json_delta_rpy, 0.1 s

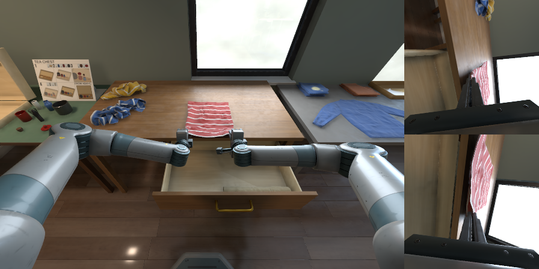R 724 -158 849, 90 0 -43, 43 0 90, 3. L 725 89 848, 90 0 -43, 43 0 90, 3. Base. Head 0 45. Camera 137 0 1432, 70 0 -71, 0 -100 0

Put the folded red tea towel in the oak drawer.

{"right": {"position": {"x": 3.4, "y": 0.3, "z": 17.9}, "rotation": {"roll": 0.0, "pitch": 2.3, "yaw": -0.1}, "grip": 0.00}, "left": {"position": {"x": 2.8, "y": -0.1, "z": 17.8}, "rotation": {"roll": 0.0, "pitch": 2.3, "yaw": 0.0}, "grip": 0.00}}
